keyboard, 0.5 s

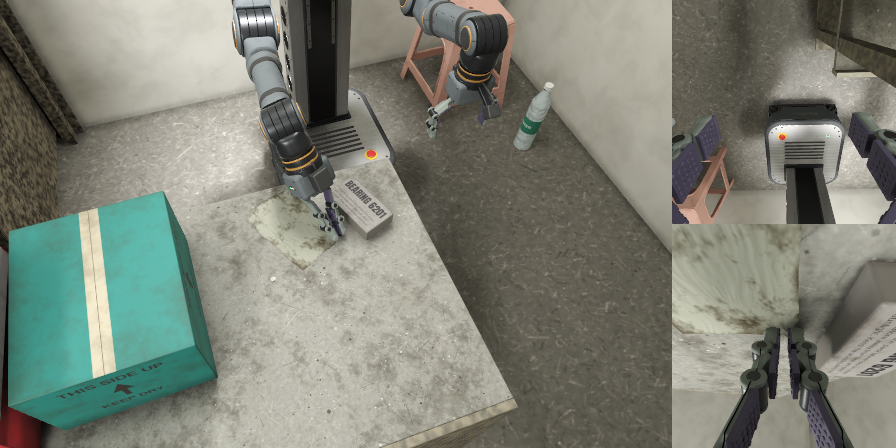R 2 788 503, 38 83 -40, 72 0 69, 7. L 261 762 739, 0 100 0, -95 0 -32, 106. Camera 1590, 1 84 55, 100 -1 0

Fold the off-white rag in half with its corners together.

R> a1 w1 x7
